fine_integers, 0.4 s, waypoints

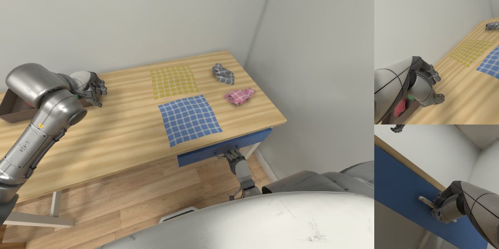R 375 -318 723, 88 0 -47, 47 -1 88, 0, tips 18 48 133, 27 57 135, 6 54 134, -11 61 130. L 609 149 1044, 17 -5 -98, -95 26 -18, 34, tips 14 -25 135, 25 -76 136, 6 -76 135, -12 -77 131. Base. Head -18 55. Camera 123 -23 1461, 54 -18 -82, -31 -95 0
37464,-31784,72256,15680,15573,9346,0,1832,4840,13257,2716,5685,13501,605,5375,13367,-1100,6055,13007,60942,14930,104426,-18383,24029,-2166,3436,1436,-2521,13451,2507,-7578,13564,638,-7577,13529,-1160,-7654,13127,0,0,0,-3147,9597

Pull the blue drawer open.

21456,-31666,72522,15618,15577,9350,0,2132,7684,11754,2118,3878,12635,560,4834,13052,-1098,5855,12936,60913,14955,104441,-18382,24027,-2175,3441,1404,-2488,13449,2509,-7573,13565,639,-7571,13532,-1162,-7649,13130,3,13,1,-3143,9596
